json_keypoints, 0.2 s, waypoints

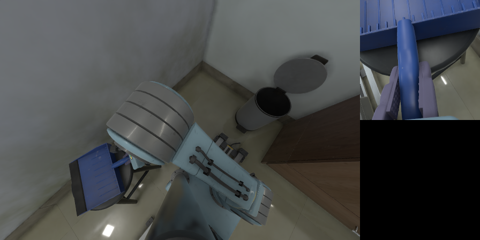R -161 442 495, -73 28 -62, 36 93 0, 21. Camera -19 222 1096, 27 24 -93, 67 -74 0
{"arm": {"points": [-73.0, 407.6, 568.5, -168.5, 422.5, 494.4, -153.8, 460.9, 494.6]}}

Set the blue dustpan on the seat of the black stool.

{"arm": {"points": [-72.2, 407.3, 562.4, -164.7, 432.4, 489.4, -157.5, 451.0, 489.4]}}
